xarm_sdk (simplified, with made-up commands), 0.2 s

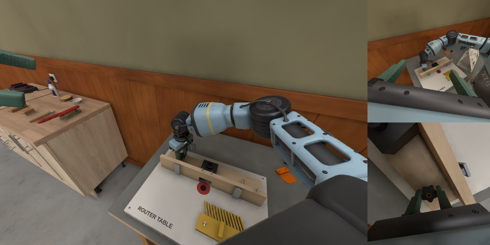R 542 -179 64, 0 0 -100, -42 91 0, 36. L 401 140 526, 25 -88 -40, -96 -17 -21, 110. Base. Camera 105 -30 593, 77 -28 -57, -34 -94 0
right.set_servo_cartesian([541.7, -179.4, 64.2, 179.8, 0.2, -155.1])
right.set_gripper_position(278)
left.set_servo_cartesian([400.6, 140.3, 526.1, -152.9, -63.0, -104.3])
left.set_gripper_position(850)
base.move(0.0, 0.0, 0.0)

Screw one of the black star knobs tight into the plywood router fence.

right.set_servo_cartesian([541.8, -179.3, 58.8, 179.8, 0.2, -155.1])
right.set_gripper_position(197)
left.set_servo_cartesian([400.6, 140.2, 526.1, -152.9, -63.0, -104.4])
base.move(0.1, -0.1, 0.0)
